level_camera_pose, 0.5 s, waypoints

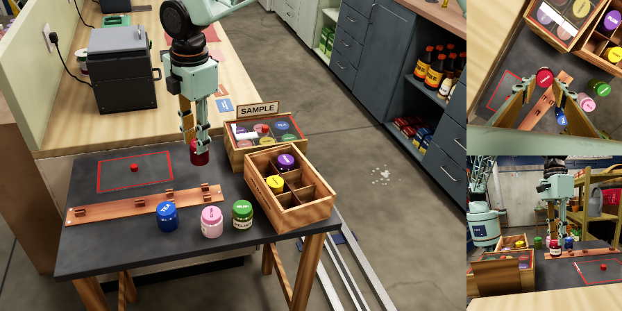R -102 600 778, -1 100 0, 64 1 -77, 47. Base. Camera 740, 0 64 76, 100 0 0
R475650445499600500564501423047 B500500500

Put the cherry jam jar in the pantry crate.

R488643442500600499596500473039
